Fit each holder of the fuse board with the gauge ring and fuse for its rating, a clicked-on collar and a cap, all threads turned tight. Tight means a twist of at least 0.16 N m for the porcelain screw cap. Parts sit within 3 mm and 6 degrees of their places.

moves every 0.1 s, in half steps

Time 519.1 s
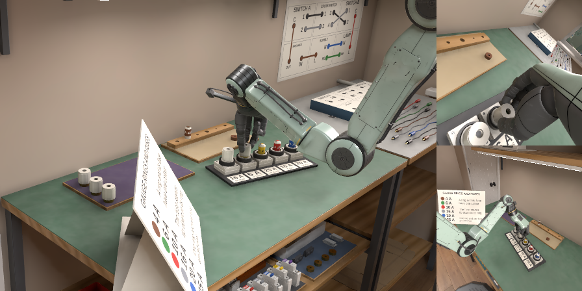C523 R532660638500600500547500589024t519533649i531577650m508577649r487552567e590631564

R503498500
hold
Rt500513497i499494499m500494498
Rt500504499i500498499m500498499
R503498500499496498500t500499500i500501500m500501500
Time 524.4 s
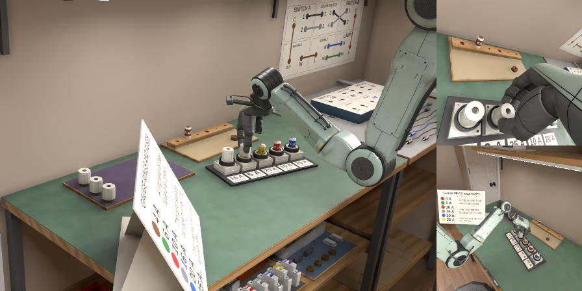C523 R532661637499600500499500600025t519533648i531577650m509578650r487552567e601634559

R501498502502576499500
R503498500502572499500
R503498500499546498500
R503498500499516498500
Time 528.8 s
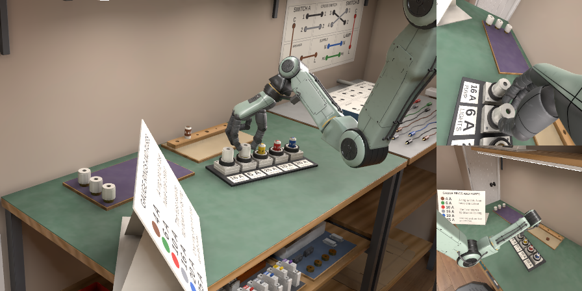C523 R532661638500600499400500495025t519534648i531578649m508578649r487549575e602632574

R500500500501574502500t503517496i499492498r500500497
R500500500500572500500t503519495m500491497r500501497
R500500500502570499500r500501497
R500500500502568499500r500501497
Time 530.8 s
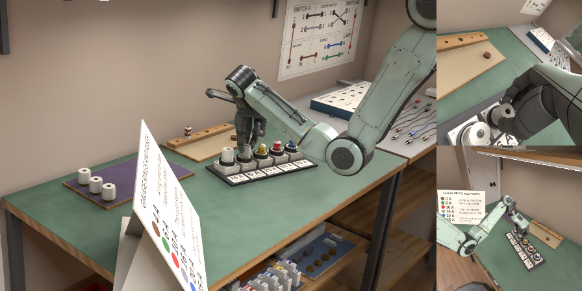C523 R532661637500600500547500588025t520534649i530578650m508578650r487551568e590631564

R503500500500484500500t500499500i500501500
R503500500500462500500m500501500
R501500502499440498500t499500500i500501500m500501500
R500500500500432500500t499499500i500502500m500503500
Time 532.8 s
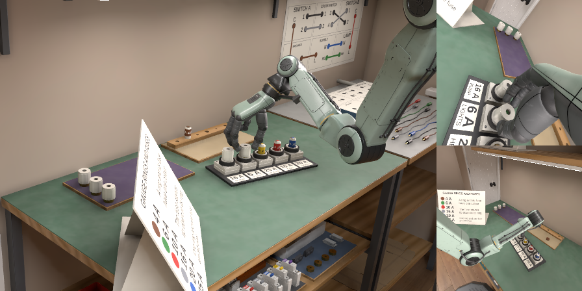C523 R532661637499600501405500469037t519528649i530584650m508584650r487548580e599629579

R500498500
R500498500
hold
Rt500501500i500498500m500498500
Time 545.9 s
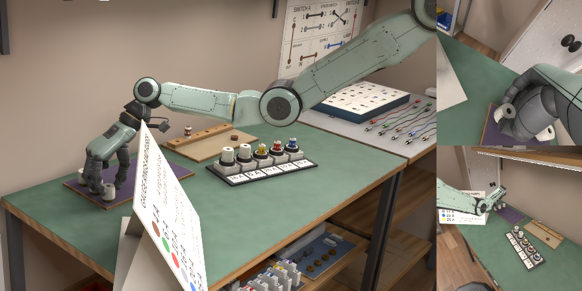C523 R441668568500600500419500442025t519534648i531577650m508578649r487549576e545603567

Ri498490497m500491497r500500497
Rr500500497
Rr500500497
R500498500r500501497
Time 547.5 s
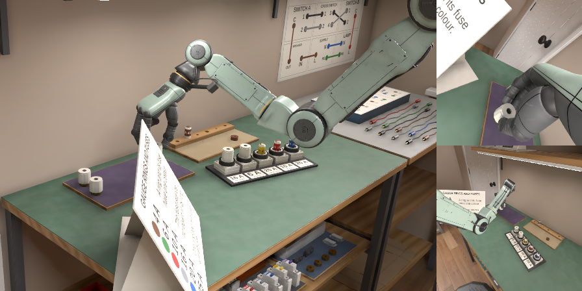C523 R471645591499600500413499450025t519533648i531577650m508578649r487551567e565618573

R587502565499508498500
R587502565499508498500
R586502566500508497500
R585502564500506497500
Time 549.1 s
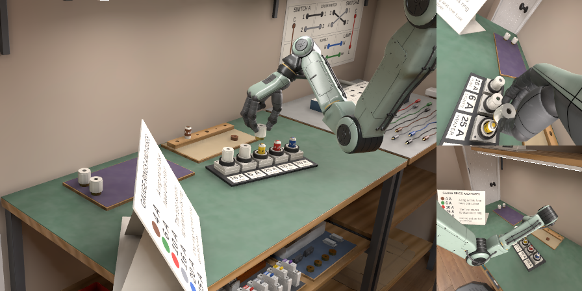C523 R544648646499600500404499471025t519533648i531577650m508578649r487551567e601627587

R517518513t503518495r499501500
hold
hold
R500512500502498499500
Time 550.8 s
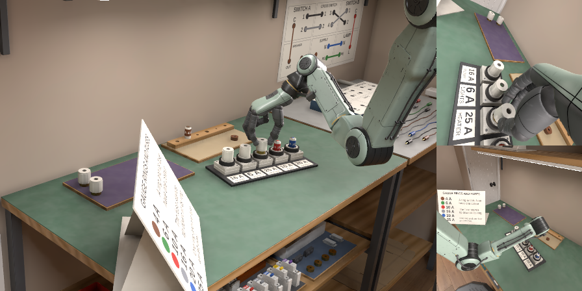C523 R545659646499600500400500504025t520533648i531577650m508578649r486552567e606632576

R500502500502576499500
R500502500500576500500
R502500499500572500500
R500500500502570499500
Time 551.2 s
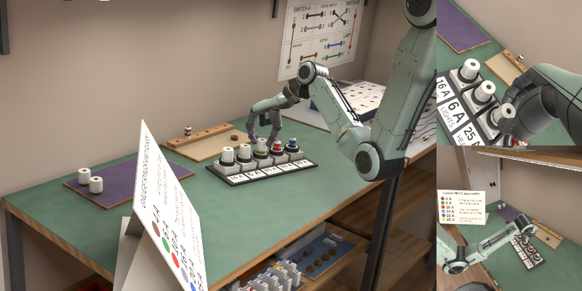C523 R545659646500600500418500558025t520533648i531577650m508578649r486552567e609635563

R500502500502568499500
R500500497502566499500
R499500498500566500500
R500502500500568500500
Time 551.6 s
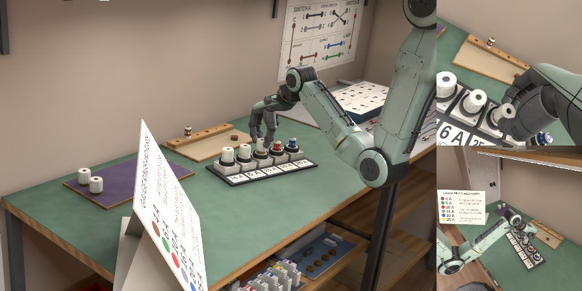C523 R545659646500600500458500591025t519533648i531577650m508578649r486552567e610636557

R500500500500568500500
R500500500500570500500
R500500500500572500500
R500500500499576498500
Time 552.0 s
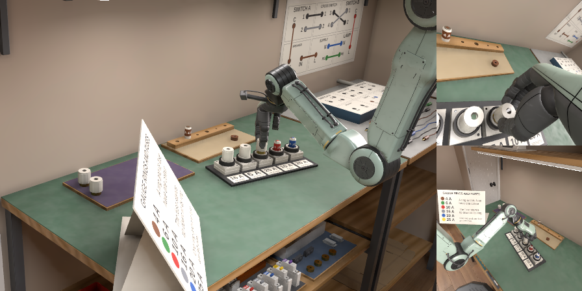C523 R545660646499600501511500599025t520533648i531577650m508578649r486552567e604635560

R500500500499576498500
R500500500499568498500
R500500500499540498500
hold
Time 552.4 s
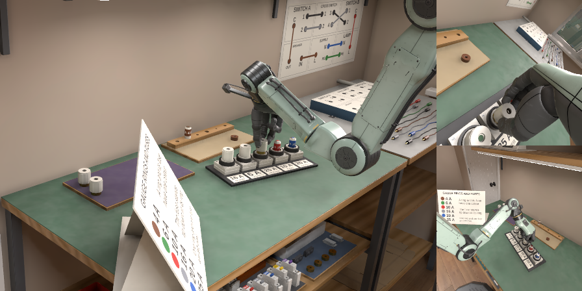C523 R545660646500600500555500584025t519533648i531577650m508578649r486552567e594632566

R500500500500502500500
R500500500500500500500
hold
Rt502513497i499494498m499494498
Rt501504499i500498499m500498499
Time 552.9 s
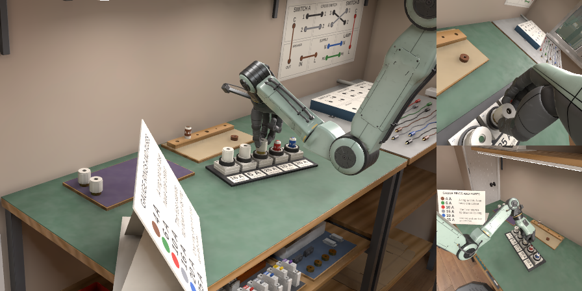C523 R545660646500600500556499583025t519533648i531577650m508578649r486552567e594632567

R500500500500496500500t500499500i500501500m500501500
R500500500500492500500
R500500500500484500500t500499500i500501500m500501500
R500500500500460500500i500501500m500501500
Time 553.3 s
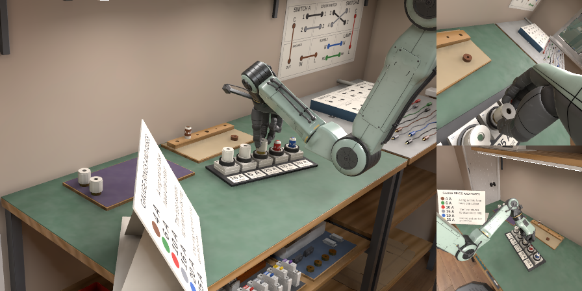C523 R545660647501600500550499587029t520531648i531579650m508579650r486552567e595632566

R502500499500438500500t500497500i500503500m500503500
R502498499501430502500t499497500m500504500
R502498499500430503500m500503500r500500501
R500500500500430500500t500499500i500502500r500498505
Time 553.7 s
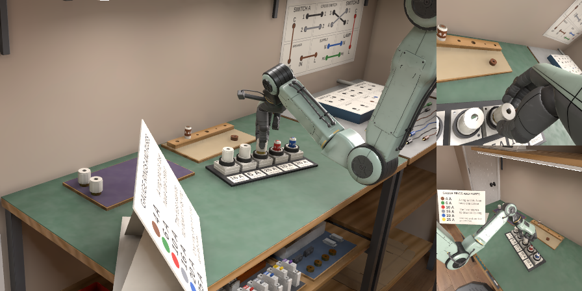C523 R545659646500600500502500600035t519528648i531582650m508583650r486552567e605635559

R500500500501430502500r501497508
R501498502501430502500r501497508
R501498502501432502500r500499506
R500498500498434501500r500500504
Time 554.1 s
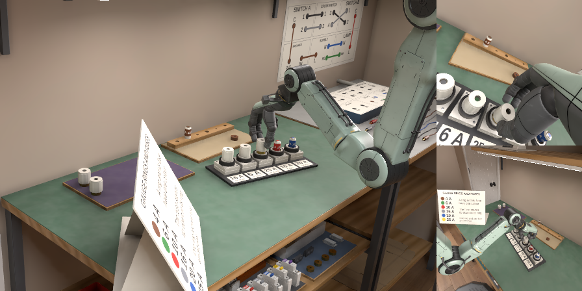C523 R545659646500600501450500587036t520528648i531583650m508583650r487548577e610635558

R500500500498434501500r500500503
R501500502498432501500
R501500502500430500500
R500498500500430500500
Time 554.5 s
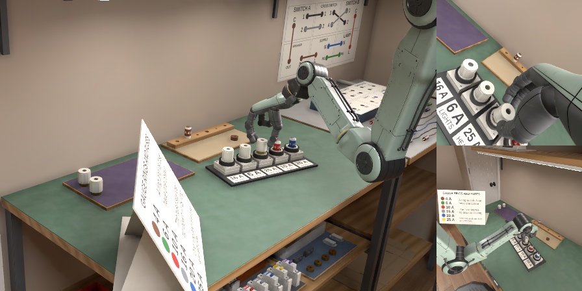C523 R545659646500600500413500550036t520528648i531583650m508583650r487548579e609635564

R500498500498430501500
R500500500498430501500
R500500503500430500500
R498498501499430498500
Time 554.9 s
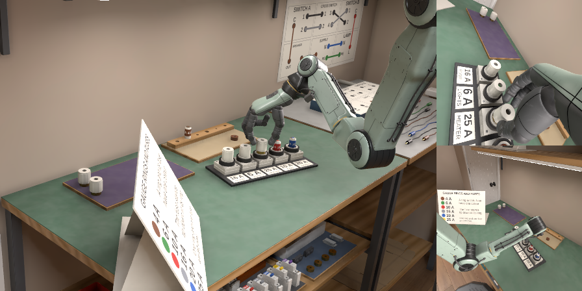C523 R545659647499600501400499498036t520528648i531583650m508583650r487548579e605631577

R500498500497432500500
R500500500497456500500
hold
hold
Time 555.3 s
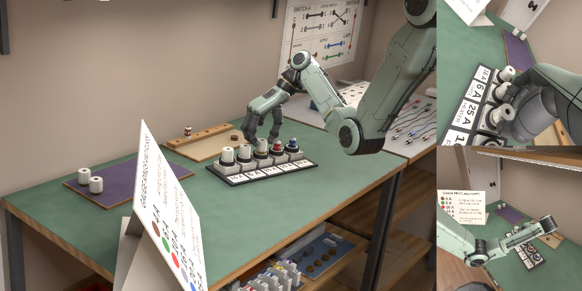C523 R545659647500600500406500465036t520528648i531583650m508583650r487548579e602627586

hold
Rt500503500i500497500m500497500
Rt500504500i500495500m500496500
Rt500504500m500496500
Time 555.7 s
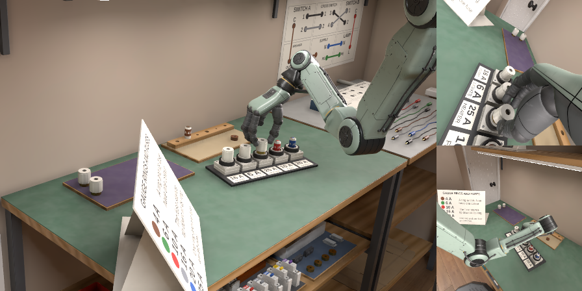C523 R545659647500600500406500466032t520530648i531581650m508581650r487548579e602627586

R500500500500502500500t500499500i500495500m500496500
R500500500500504500500i500495500m500496500
R500500500500506500500i500498500m500496500
R500500500500514500500i499500500m500499500
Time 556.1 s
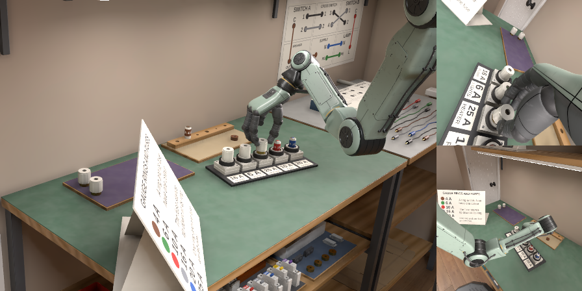C523 R545659646500600500405500468029t520529648i531577650m508577650r487548579e602628585

R502500499500526500500t500506499i499497499m500498499r500500499
R502500499502544499500t501513498i499493498m500496498r500500497
R503500500502560499500t502517496i499491497m500493497r500500496
R500500500501568502500t502516496i499490497m500492497
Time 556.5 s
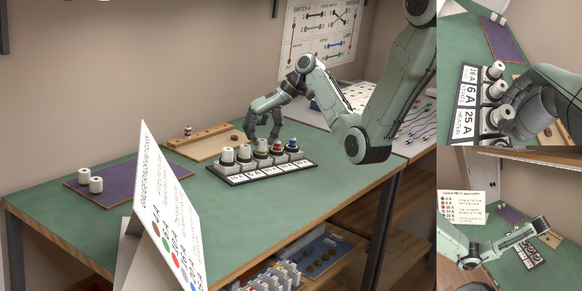C523 R545659647500600500400500500025t519532648i531576650m508577650r487548577e605631577

R500500500501568502500t502517496i498490497m499491497r500500497
R500500500500568500500r500500497
R500500500502568499500r500500497
R500500500502568499500r500501497
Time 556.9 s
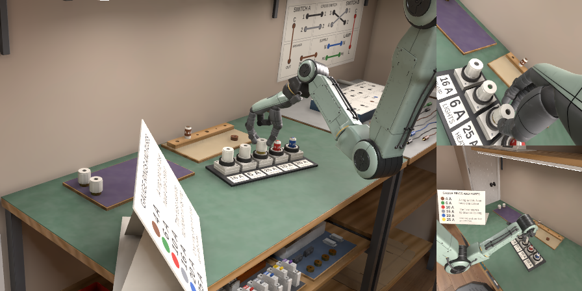C523 R545659647500600500414500551025t519532648i531576650m507576649r487548573e609634564

R500500500500568500500m500492497r500501497
R500500500501566502500
R502500499503564500500r500501497
R500500500502566499500
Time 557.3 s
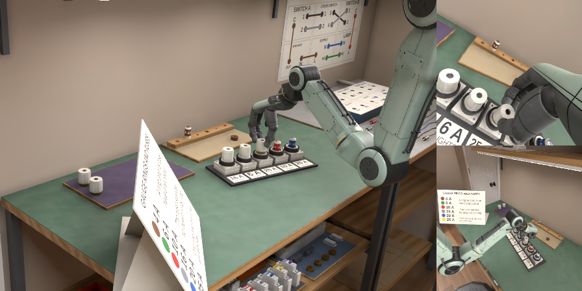C523 R545659647499600500444500583025t519532648i531576650m507576650r487549570e610635558

R500500500500566500500
R500500500500566500500r500502499
R500500500500568500500
R500500500499568498500
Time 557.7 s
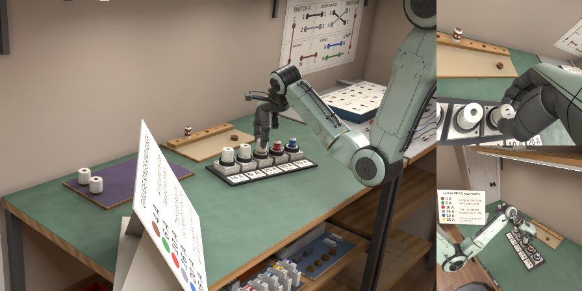C523 R545659647499600500499500600025t519532648i531576650m508576650r487552568e605635559

R500500500499568498500
R500500500500568500500
R500498500500566500500
R500498500499544498500
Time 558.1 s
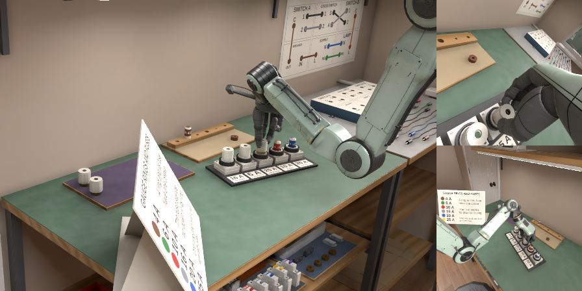C523 R545659647499600501544500590025t519532648i531576650m508576650r487552568e596632565

R500498500499516498500
Rt502515496m500493497
R500498500500500500500t501511497i499493498m500495498
hold
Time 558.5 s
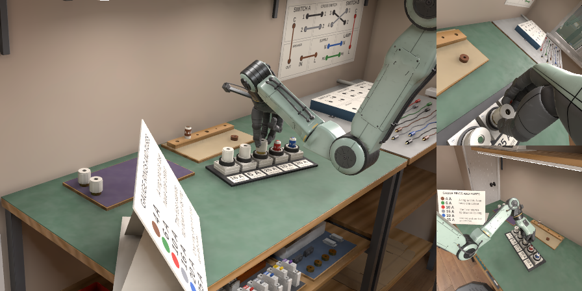C523 R545659647500600500556500583025t519532648i531576650m508576650r487552568e594632567

Rt501510498i499494498m500496498
Rt501504499i500497499m500498499
R502498499500498500500t501500500i500501500m500499500
R500498500500494500500t500499500m500501500
R500500500500488500500
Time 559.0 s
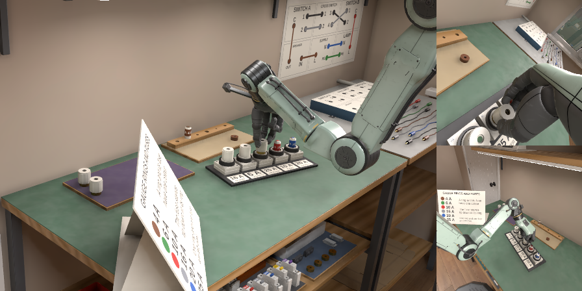C523 R545659647500600500554500584028t520530648i531578650m508577650r487552568e594632566

R500500500500466500500t500499500i500501500m500501500
R499500498500442500500t500498500i500502500m500502500
R502500499500432500500t500496500i500504500m500505500
R502500499501430502500t500497500
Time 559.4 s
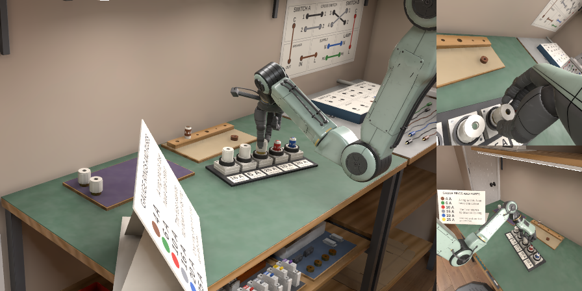C523 R545659647501600500518500598033t520528648i531580650m508580650r487552568e602634562

R500500500501430502500t500499500i500504500m500504500r500499503
R500500500500430500500t500502500r500497507
R500500500500432500500r500497508
R500502500500434503500r500498507
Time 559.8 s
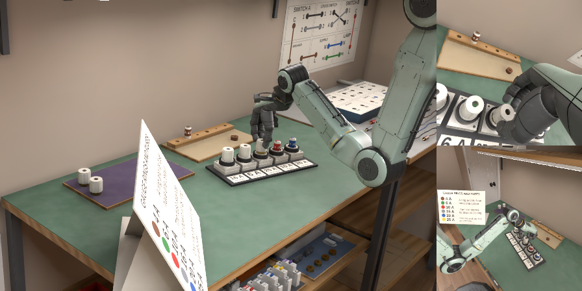C523 R545659647501600500465500594036t520528648i531584650m508584650r487549574e609635558

R500500500500434503500r500499505
R500500500500432500500
R500500500500432500500r500500502
R500500500498432501500
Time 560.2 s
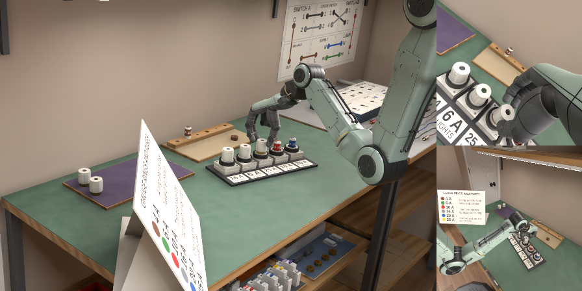C523 R545659647500600501423500564036t520529648i531584650m508584650r487548579e609635561

R502500499498430501500
R501500502498430501500
R501502502497430500500
R500502500499430498500
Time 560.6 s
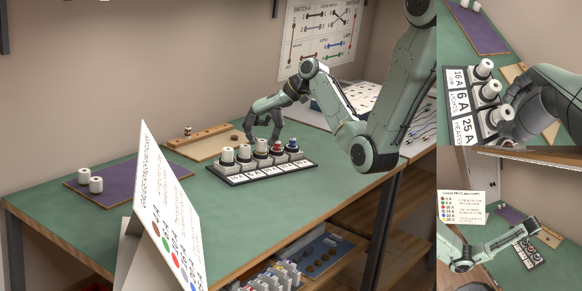C523 R545659647500600500401499515036t520529648i531584650m508584650r487548579e607633573

R500500500499430498500
R500500500499430498500
R500498500497448500500
R500498500497478500500
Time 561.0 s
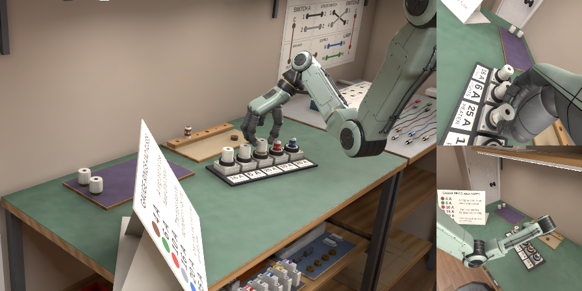C523 R545659647499600500406500467036t520529648i531584650m508584650r487548579e602628585

hold
hold
Ri500499500
Rt500503500i500496500m501496500
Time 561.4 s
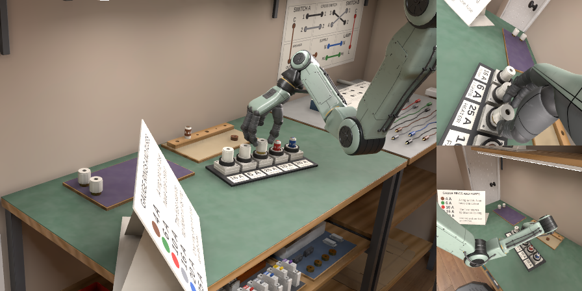C523 R545659646500600500406500465036t520529648i531584650m508584650r487548579e602627586

Rt500504500i500495500m501495500
Rt500504500i500495500m500495500
R500500500500502500500t500499500i500495500m500495500
R499500498500504500500i500499500m500495500
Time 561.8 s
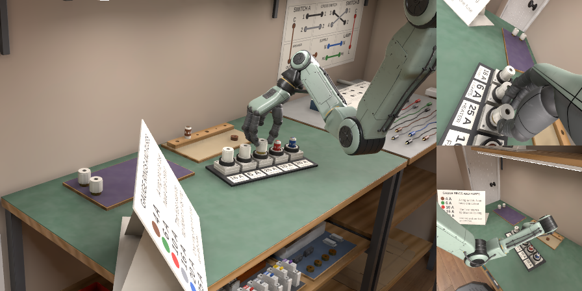C523 R545659647500600500406500466029t520530649i531579650m508579650r487548579e602627586

R500500500500506500500t500502500i500499500m500499500
R500502500500514500500t501510498i499496498m500498498r500500499
R502502499500526500500t501516497i499493498m499496498r500500496
R502500499500544500500t501513497i499494498
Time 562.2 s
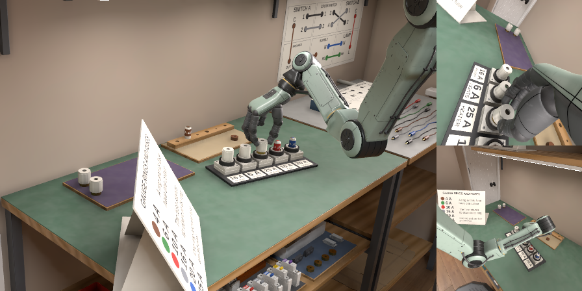C523 R545659647500600499403500474027t519531649i531577650m508578650r487548579e603629583

R500500500502560499500t502514497m500494498r500500496
R500500500503568500500i499493499r500500497
R500500500501568502500t503516496i499492498m500493497r500500497
R500500500500568500500t503518496i498491498m499492497r500501497
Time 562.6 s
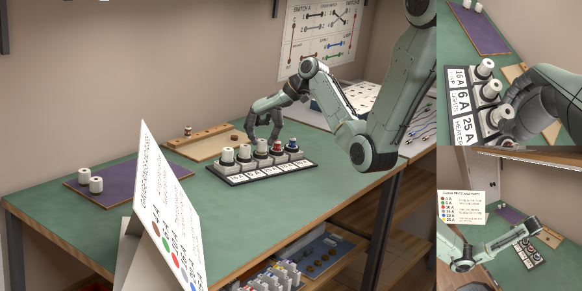C523 R545659647500600500404500526026t518532648i531577650m508578650r487548573e607633570

R500500500502568499500t504518495i498491497r500501497
R499500498502568499500t504518495r500501497
R500500500500568500500r500501497
R500500500501566502500
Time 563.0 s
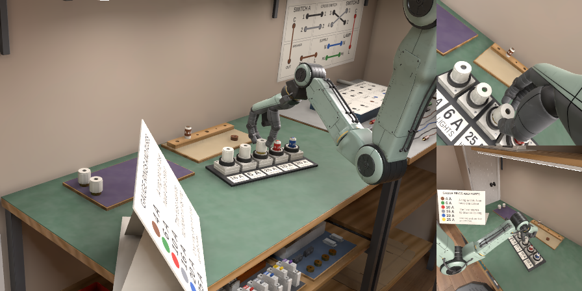C523 R545659647500600499430500572025t519533648i531577650m507577649r487550569e610635560

R500500500502564499500
R498500501502564499500r500502499
R498500501500566500500
R500500500500566500500
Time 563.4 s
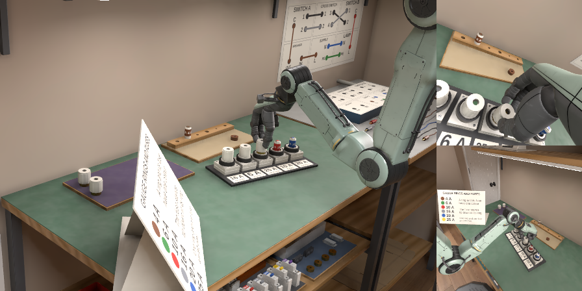C523 R545659647500600500467500594025t519533648i531577650m507577649r487551568e609635558

R498500501500568500500
R498500501499568498500
R500500500499568498500
R500500500499568498500
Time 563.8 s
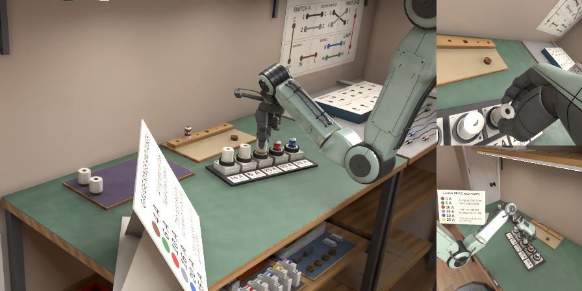C523 R545660646499600500525500597025t519533648i531577650m507577649r487552568e601634562

R500500500499568498500
R500498500499546498500
hold
Rt503516496
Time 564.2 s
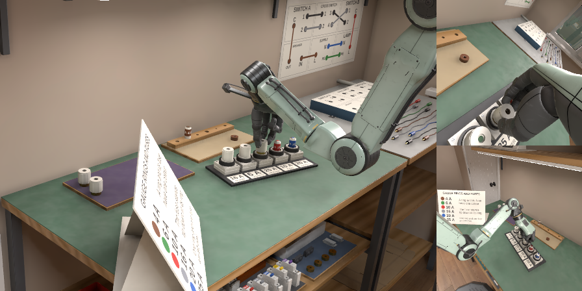C523 R545660646500600501555500583025t519533648i531577650m507577649r487552568e594632566

R501498502500500500500t503512497i499493498m500495498
hold
Rt503511498i499494499m500496499
Rt501505499i499498499m500498499
R500500500500498500500t500501500i500501500m500501500
